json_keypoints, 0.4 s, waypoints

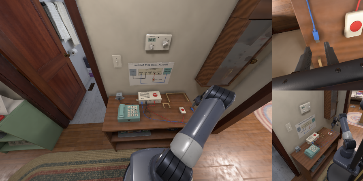R 525 -449 79, 21 2 -98, -11 99 0, 32. Base. Head -3 44. Camera 23 148 788, 72 -4 -69, -5 -100 0
{"arm": {"points": [500.3, -451.9, 196.2, 528.0, -474.7, 78.8, 522.1, -423.3, 78.8]}, "base": [0.0, 0.0, 0.000], "head": [-0.051, 0.766]}

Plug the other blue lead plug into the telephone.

{"arm": {"points": [500.4, -450.6, 132.9, 525.9, -475.6, 15.4, 523.7, -423.9, 15.3]}}
